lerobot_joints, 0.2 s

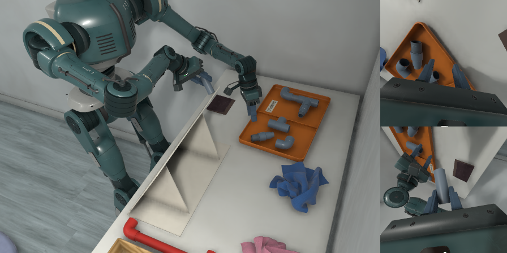R joints 80 6 -101 113 -143 57 5, 354 174 976, 36 61 -71, -75 -26 -61, 26. L joints 33 31 -35 87 41 -86 -109, 528 230 835, 22 -9 -97, -65 73 -22, 45. Torso joints 445. Base. Camera 977 -739 1726, -46 59 -66, 82 57 -7
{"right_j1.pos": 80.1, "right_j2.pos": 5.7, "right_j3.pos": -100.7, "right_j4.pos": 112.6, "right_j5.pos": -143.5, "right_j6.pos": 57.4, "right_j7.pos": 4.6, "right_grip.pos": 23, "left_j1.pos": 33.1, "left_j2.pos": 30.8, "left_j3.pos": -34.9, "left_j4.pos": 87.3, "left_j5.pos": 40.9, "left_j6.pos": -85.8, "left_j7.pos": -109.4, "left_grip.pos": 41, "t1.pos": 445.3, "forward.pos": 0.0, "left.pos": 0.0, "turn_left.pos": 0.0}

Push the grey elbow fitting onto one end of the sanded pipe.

{"right_j1.pos": 83.4, "right_j2.pos": 7.1, "right_j3.pos": -101.6, "right_j4.pos": 116.2, "right_j5.pos": -144.6, "right_j6.pos": 59.3, "right_j7.pos": 2.1, "right_grip.pos": 0, "left_j1.pos": 36.9, "left_j2.pos": 27.3, "left_j3.pos": -38.6, "left_j4.pos": 82.9, "left_j5.pos": 35.7, "left_j6.pos": -82.8, "left_j7.pos": -116.0, "left_grip.pos": 41, "t1.pos": 444.9, "forward.pos": 0.0, "left.pos": 0.0, "turn_left.pos": 0.0}
